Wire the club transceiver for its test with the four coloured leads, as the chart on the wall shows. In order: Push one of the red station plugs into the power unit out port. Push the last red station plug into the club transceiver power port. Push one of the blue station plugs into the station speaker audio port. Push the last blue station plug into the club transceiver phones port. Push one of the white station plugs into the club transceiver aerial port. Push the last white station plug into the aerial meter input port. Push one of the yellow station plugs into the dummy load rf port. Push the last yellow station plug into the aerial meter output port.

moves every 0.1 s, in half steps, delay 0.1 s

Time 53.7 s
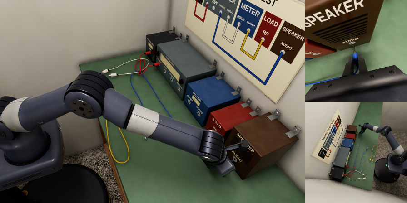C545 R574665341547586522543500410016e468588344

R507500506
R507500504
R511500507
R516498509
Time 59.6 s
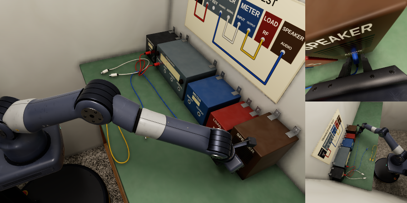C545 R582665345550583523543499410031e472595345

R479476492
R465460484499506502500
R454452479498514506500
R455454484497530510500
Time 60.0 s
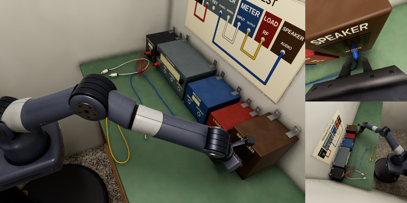C545 R578661343550584523542500409031e469588345

R458468493496544515500
R450486516495556519500
R435496534496564522500
R416498552499566520500
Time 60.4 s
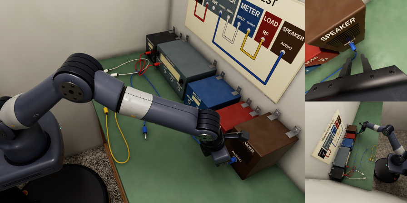C545 R568654342546589506512500401031e462576350

R400498562501566519500
R393498566503566513500
R391500566502568507500
R391500566499568502500
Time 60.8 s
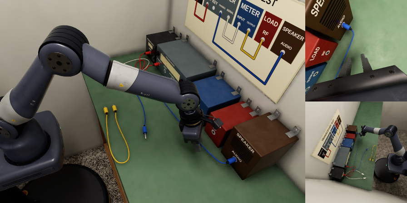C545 R548654355532594488463500407031e452565361

R391500566496568499500
R391500566491568495500
R394500565488566492500
R396508563486564492500
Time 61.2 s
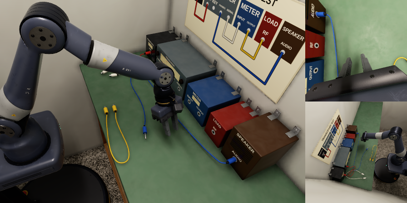C545 R525654369524593471423500437031e441557371

R401518558485562494500
R423530546488548497500
R447538533492534498500
R471534515496518501500
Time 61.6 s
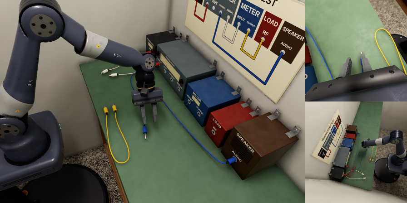C545 R506658381513588454403501474031e437556380

R488522505499506502500
hold
hold
hold
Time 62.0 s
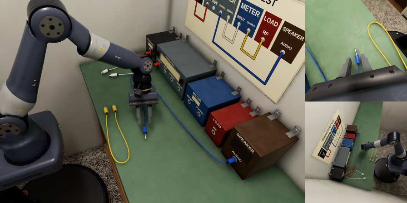C545 R502663383508587452402500482031e439558383

hold
R501500498
hold
R501500498
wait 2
R500510500500504500500
R499524502500508500500
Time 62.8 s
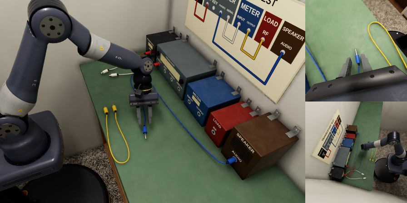C545 R502663383508587452402500482031e439559383

R499542502500508500500
R500552500501506498500
R499546498
R499530498
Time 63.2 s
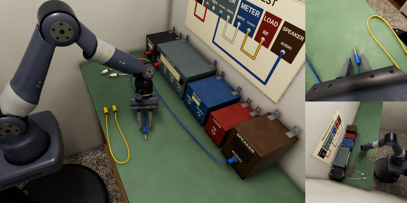C545 R503672384506587452401500488031e444563386

R498514499
hold
hold
R499498498500500500469
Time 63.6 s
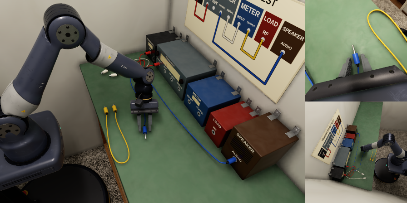C545 R503676384506587452401500488031e446565387

hold
hold
hold
hold
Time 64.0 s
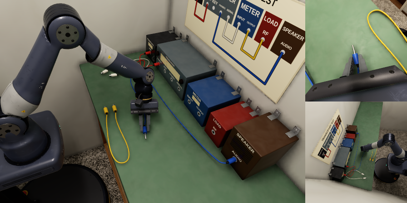C545 R503676384506587452401500488016e446565387

hold
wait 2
R498486499
R500468500
R500442506500494500500
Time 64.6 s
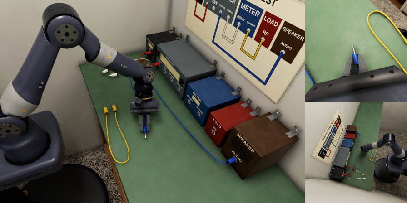C545 R503674384506587452401500488016e445564386

R500422516500486500500
R503420536500470500500
R506436553500454500500
R509462567499442502500
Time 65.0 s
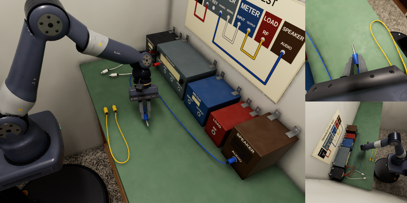C545 R503659390514587453404500472016e437558385

R511482575500434500500
R510494579502432501500
R509498581502432501500
R510498579502432501500
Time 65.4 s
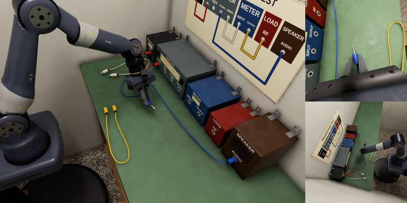C545 R505655407534587465429500430016e430555387

R510498579502432501500
R510498579502432501500
R509500581502430501500
R510498579502432499500
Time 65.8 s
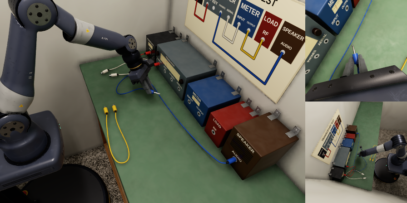C545 R508655425546588486473499404016e428554389

R510500579502432501500
R516508579502436501500
R524520579502440501500
R533534569502450501500
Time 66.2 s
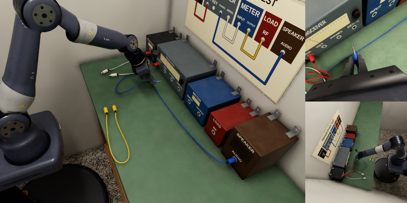C545 R511656442547588510522500402016e429556392

R538540552502466501500
R531534531500482500500
R521524514
R508510502
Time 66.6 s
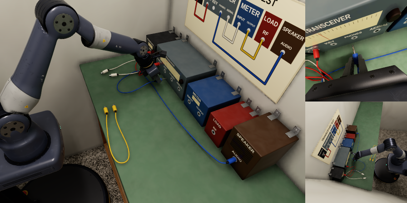C545 R518664453544588520543499410016e438564397

hold
hold
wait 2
R505498495
R510498492
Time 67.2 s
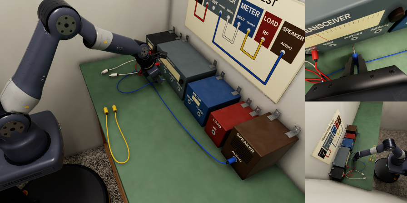C545 R518665453544588520543499410016e439565398

R513498489
R513498491
R512498495
R511498499
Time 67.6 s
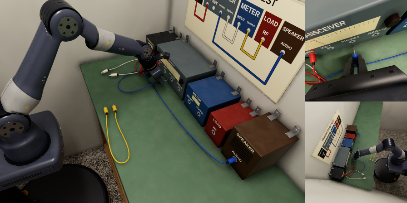C545 R521665451544588520543499410016e440566398

R508498502502500499500
R508498502
R508500502
R510500503
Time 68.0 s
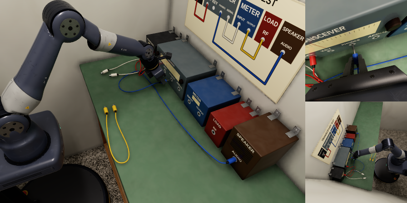C545 R524665452544587521543500410016e442567398

R510500503
R510498503
R506498502
hold
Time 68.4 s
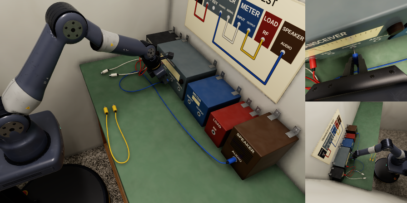C545 R526665453544587521543500410016e443568399

hold
R510498503
R519498507
R525498509
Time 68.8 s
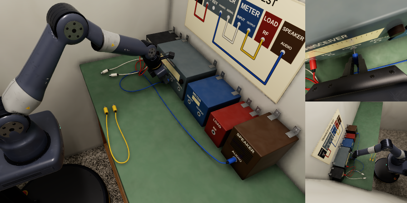C545 R527665454544588521543500410016e444569399

R525498509
R526498511
R526498511
hold
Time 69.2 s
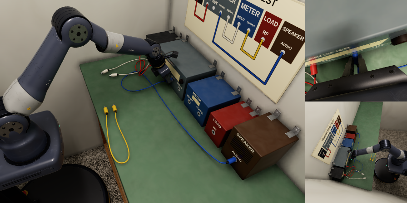C545 R531665455543588520542500409016e446572400

hold
R504498501
R497498497
R495498497
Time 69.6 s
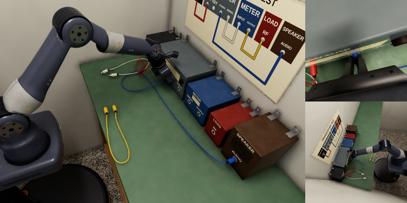C545 R531665455543588520543500410016e446572400

hold
hold
R497496497500500500515
hold
hold
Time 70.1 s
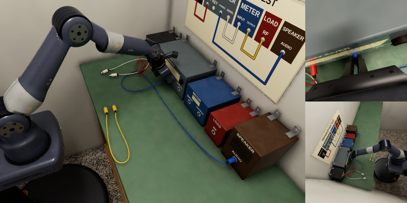C545 R531665455544587521543500410016e446572400

hold
R499500498
hold
R493494494
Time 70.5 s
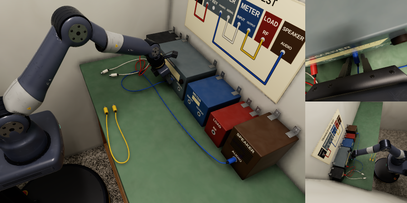C545 R530665455544587521543500410031e446571400

R486482492
R466468489500496500500
R440452486500488500500
R414450496500476500500
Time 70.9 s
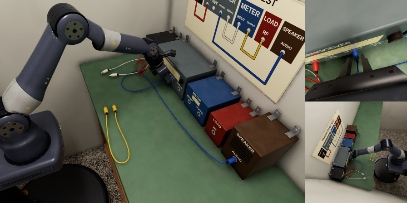C545 R527662454544587521544500410031e443568398

R395464513500460500500
R384480531499444502500
R379492540499434502500
R380498546500430500500
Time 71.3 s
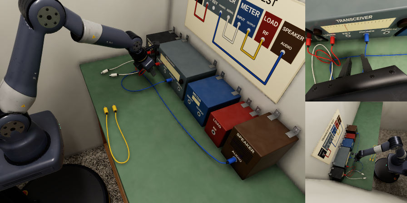C545 R505654457536587532567500426031e430557393

R377500548502430501500
R377500548501430502500
R377500548499428502500
R387500544499428502500
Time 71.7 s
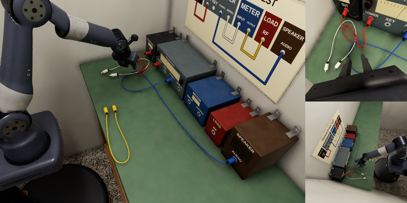C545 R479654467516587546595499468031e422553392

R408500535501428502500
R436500524501428502500
R466498512501428502500
R486500505501430502500
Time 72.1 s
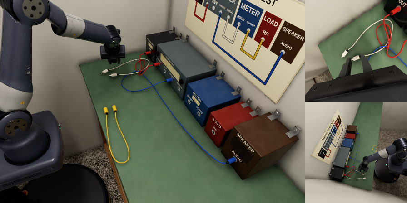C545 R459654474490588547598499521031e421554395

R496500499501430502500
R499500498502430501500
R499498498502430501500
R499498498500430500500
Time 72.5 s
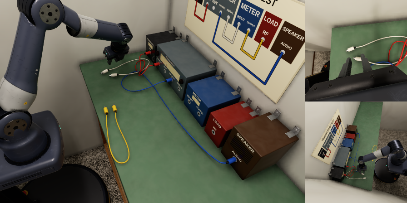C545 R457655475467588535573500568031e428560401

R499498498500430500500
R499500498500430500500
R499500496500430500500
R499502496499432502500
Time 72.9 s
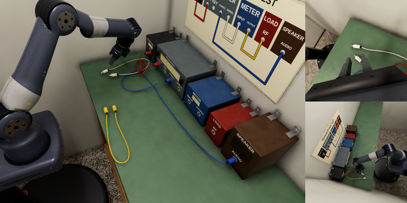C545 R457655475454588514529500596031e434569409

R497510495499434502500
R497522497502442501500
R499534498502456501500
R499534496500474500500
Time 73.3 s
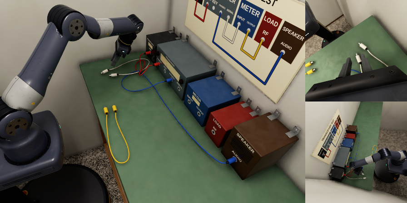C545 R457657475452587491481500598031e436578418

R499526496500488500500
R501514498
hold
R499500498
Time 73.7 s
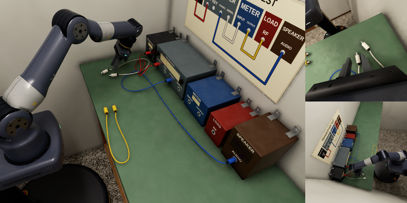C545 R457663474454587484468500595031e437582421

hold
hold
hold
R501508498500504500500
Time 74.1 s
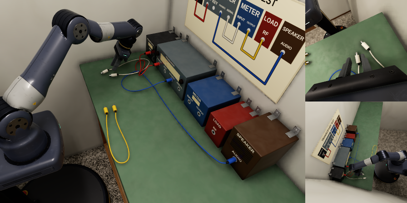C545 R457663475454587485469500595031e437582421

R501522498500508500500
R501542498500508500500
R501554498500506500500
R501548498
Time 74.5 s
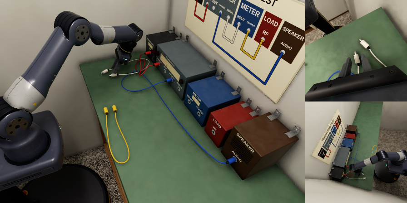C545 R457670475453587487473500596031e438584421

R501532496
R499514496
hold
hold
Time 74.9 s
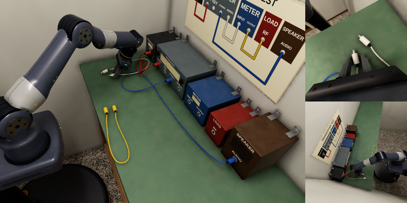C545 R458676475453587487474500597031e439587423

R499498498501500498469
hold
hold
hold
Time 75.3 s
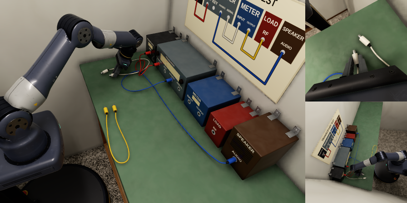C545 R458676475454588487474500597016e439587423

hold
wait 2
R501484498
R501466498
R501438498500506500500
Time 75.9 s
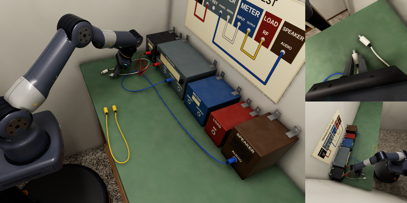C545 R458675475454588487474501597016e439587422

R499420498500516500500
R498420499500532500500
R498436499499548502500
R498458499500560500500
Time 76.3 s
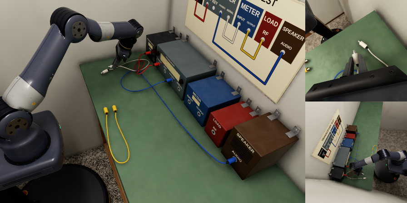C545 R458661475453588493487500599016e437578417

R500482500500566500500
R500494500500568500500
R501498498500568500500
R499496498501568498500
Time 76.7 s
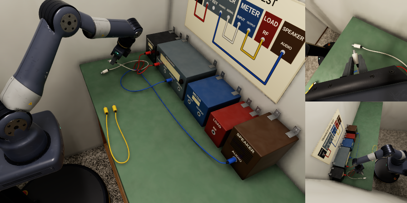C545 R458656475454587516534501594016e434569409

R499496498501568498500
R501498498500568500500
R503498497500568500500
R510498492500568500500
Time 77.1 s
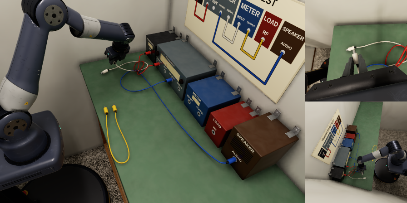C545 R458655475468587537576500565016e428560401

R523498483499570498500
R548498467499568498500
R572498449500570500500
R592500436500568500500
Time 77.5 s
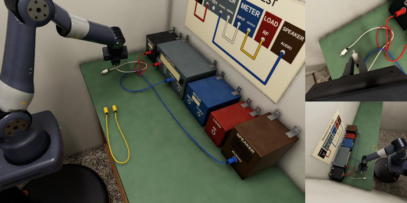C545 R464655472492588547598500518016e423554394

R604500429498568499500
R607500425498568499500
R608498423498570499500
R608498423499570498500
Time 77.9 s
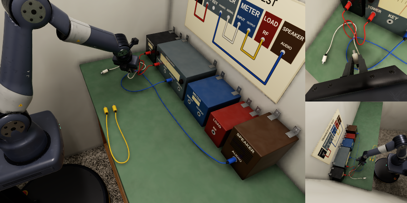C545 R485656458515588546595501467016e425553388

R609502426499570498500
R612510431498568499500
R614520438498564499500
R605534456498550499500
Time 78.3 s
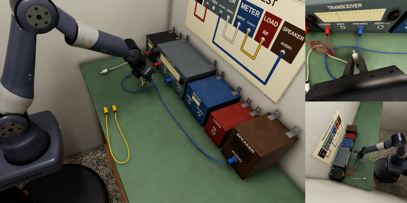C545 R508656442536588532566501425016e431555386

R589542476499536498500
R558536493499518498500
R529524502498506499500
R510512501
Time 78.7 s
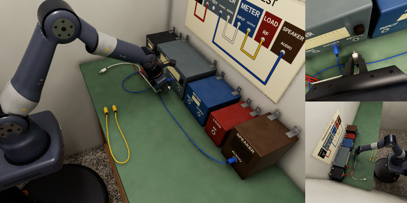C545 R527664437544587521543500410016e443564390

hold
R499498498501500498500
hold
R498498499
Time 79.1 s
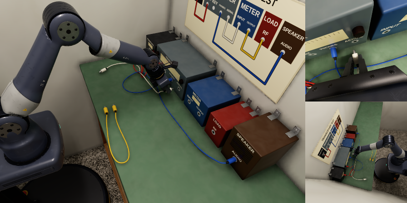C545 R529666437544587520542500409016e444565391

hold
R507498498
R514498493
R519496493
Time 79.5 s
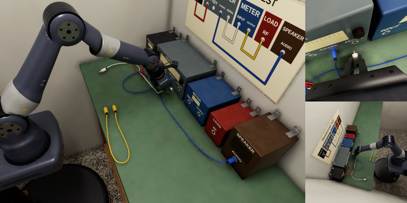C545 R530666437544587520542500409016e444565391

R518496495
R515496498501498498500
R514498502
R512498503
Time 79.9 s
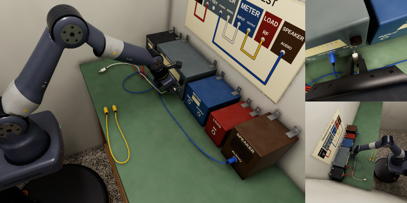C545 R534665437545587521543499410016e446567391

R510500503
R508500502
R508500502
R514498504
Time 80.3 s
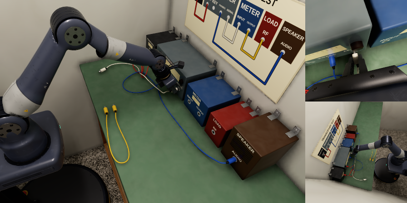C545 R536666437544587521543499410016e448569391

R518498509
R520498510
R520498510
R518498509
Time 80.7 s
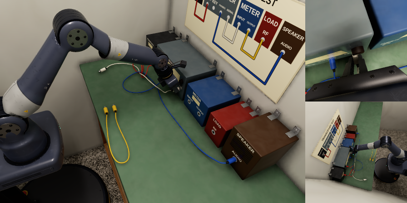C545 R538665438544588520543499410016e449570392

hold
hold
R503498503
R494498498
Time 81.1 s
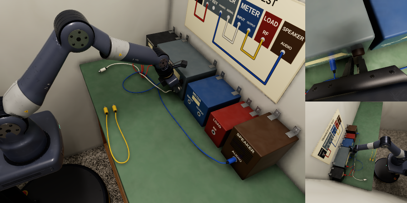C545 R538665438543588520543499410016e450571392

hold
R494498498
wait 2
R494498498499500502515
hold
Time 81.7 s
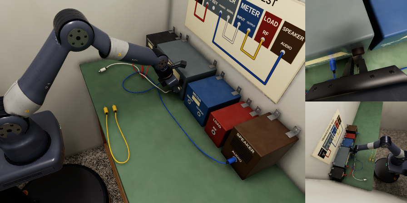C545 R538665438545587521543499410016e449570392

hold
hold
hold
hold
R495492495
